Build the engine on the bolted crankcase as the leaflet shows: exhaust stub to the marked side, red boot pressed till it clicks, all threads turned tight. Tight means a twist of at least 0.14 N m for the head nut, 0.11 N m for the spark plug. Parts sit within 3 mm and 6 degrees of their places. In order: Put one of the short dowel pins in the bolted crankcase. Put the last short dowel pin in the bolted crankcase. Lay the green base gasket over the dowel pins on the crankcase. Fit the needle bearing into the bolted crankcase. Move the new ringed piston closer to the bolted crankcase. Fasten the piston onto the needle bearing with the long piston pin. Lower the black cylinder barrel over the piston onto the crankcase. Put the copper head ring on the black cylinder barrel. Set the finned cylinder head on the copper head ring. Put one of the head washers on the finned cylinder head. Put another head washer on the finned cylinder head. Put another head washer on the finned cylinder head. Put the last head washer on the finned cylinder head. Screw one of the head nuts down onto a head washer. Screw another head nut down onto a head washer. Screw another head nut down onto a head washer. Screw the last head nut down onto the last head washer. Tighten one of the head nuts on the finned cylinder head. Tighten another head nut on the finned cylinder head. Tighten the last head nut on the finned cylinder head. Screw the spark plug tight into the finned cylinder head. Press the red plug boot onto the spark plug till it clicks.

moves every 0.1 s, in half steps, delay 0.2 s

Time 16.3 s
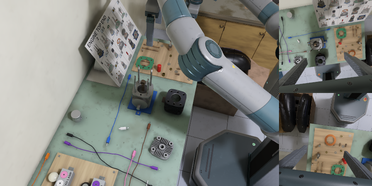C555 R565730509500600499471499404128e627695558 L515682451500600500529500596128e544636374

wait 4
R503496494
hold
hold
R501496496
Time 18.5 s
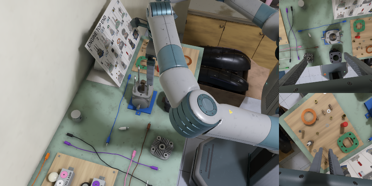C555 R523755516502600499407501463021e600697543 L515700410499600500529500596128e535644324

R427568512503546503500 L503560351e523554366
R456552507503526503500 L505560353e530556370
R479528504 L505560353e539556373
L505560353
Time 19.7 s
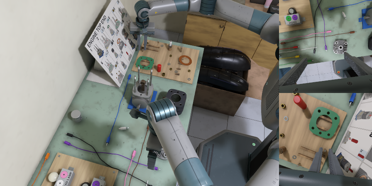C555 R504771519500600500400500503021e588703532 L515729343500600501529499596128e556670268

hold
L503498500
hold
hold
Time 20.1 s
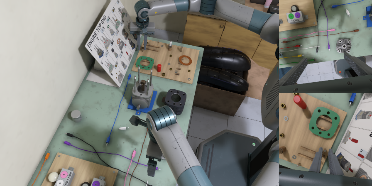C555 R504771519500600500400500503021e588703532 L515730340500600500529500596128e557670267

hold
hold
R503498503 L504496501
hold
R503498503
L504496501
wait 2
R504510501500500500496
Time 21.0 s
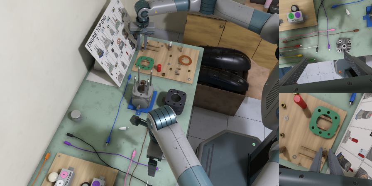C555 R504771519500600500400500503021e588703532 L515729341500600500529500596128e557670267

R506520500
R506522500
R504512501
hold
hold
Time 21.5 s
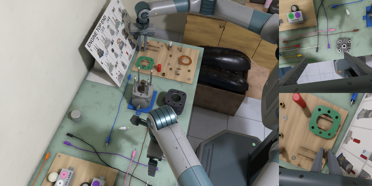C555 R504774519501600500400501503017e589705532 L515729341500600500529500596128e557670267

R503498500500500500484
hold
hold
hold
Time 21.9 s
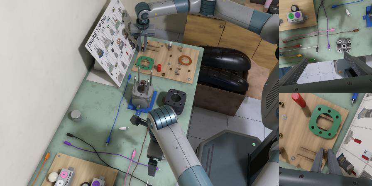C555 R505775520501600500400501503007e589705532 L516729341500600500529500596128e557670267

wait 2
R503480497
R501458490499502501500
R501424467499512501500
R500400441500526500500
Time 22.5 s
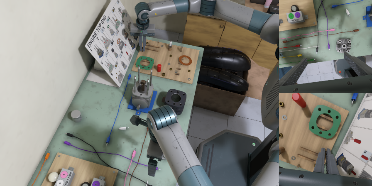C555 R504772519501600500400501503007e589704533 L515729341500600500529500596128e557670267

R500384412500544500500
R498376394500560500500
R499376384500572500500
R501378377500578500500
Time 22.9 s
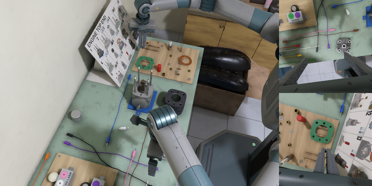C555 R504758509500600500402500519007e587698532 L516729341500600500529500596128e557670267

R499382373500580500500e454430441
R499386370499580499500e457416435
R499392367499582499500e457414427
R499396364500582500500e460404418
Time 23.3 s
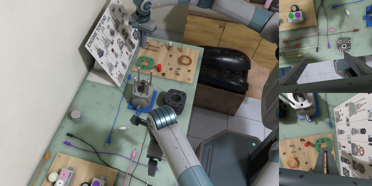C555 R503736486500600501423500564007e579684522 L515729341500600500529500596128e557670267

R499402359500582500500e460414410
R499408353500582500500e460424401
R499422347499582501500e457440393
R501438346499580501500
